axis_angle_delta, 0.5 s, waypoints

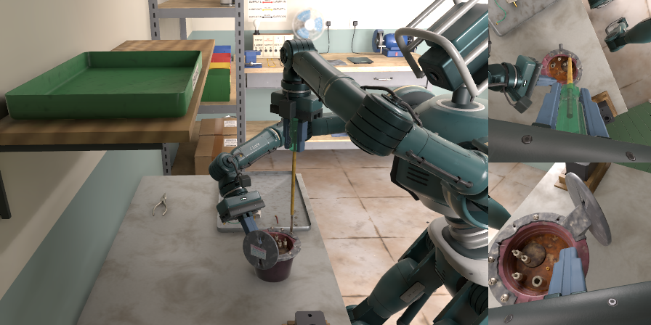R 495 39 100, -37 62 -69, 81 58 10, 0. L 404 -1 335, 0 -1 -100, -73 68 -1, 23. Base. Camera 568 956 703, -4 -92 -39, -100 5 -1

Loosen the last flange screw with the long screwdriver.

right position: 0.1 -0.1 -0.6; rotation: -0.99 0.17 -0.02 0.7
left position: 0.3 0.6 1.2; rotation: 0.02 0.04 -1.00 6.3; gripper: 0.0
base: 0.0 0.0 0.0
